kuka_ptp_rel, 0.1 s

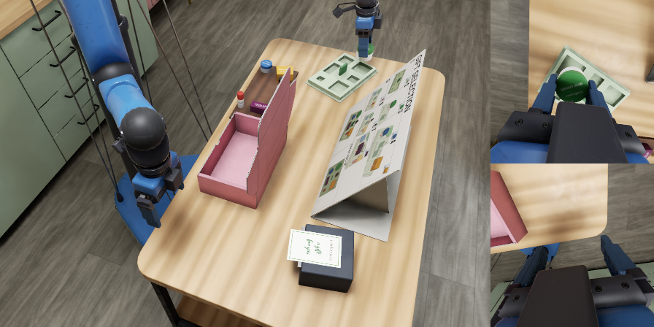R joints 42 2 114 0 -115 -42, 343 -449 166, 0 0 -100, 0 -100 0, 94. L joints 15 29 62 3 -82 -15, 626 352 97, 17 -1 -99, 0 -100 1, 51. Torso joints 845. Base. Camera 694 -829 880, -25 58 -77, 93 37 -2

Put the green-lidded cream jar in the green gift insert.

L: PTP_REL {A1 0.03, A2 0.45, A3 -2.18, A4 0.02, A5 1.72, A6 -0.11}
L: GRIP(40.9)
